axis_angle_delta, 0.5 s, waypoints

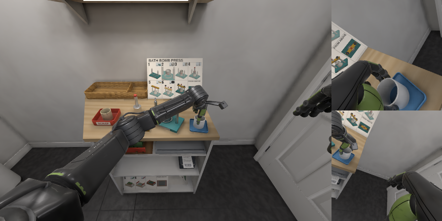R 390 -233 303, 0 0 -100, 100 0 0, 96, tips 15 -12 123, 21 106 124, 4 106 125, -13 107 122, -28 104 102. L 647 0 58, 0 0 -100, -99 17 0, 53, tips 15 -13 124, 24 -82 125, 7 -82 125, -10 -40 63, -21 -39 57. Camera 106 25 494, 76 24 -60, 30 -95 0

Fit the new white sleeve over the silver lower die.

right position: 0.0 0.0 0.0
left position: 0.0 0.0 3.1; gripper: 3.8; thumb: 0.1 -1.9 -0.3; index: -0.1 1.1 -0.1; middle: -0.1 1.3 -0.2; ring: 0.0 -0.1 -0.5; little: 0.0 -0.1 -0.4
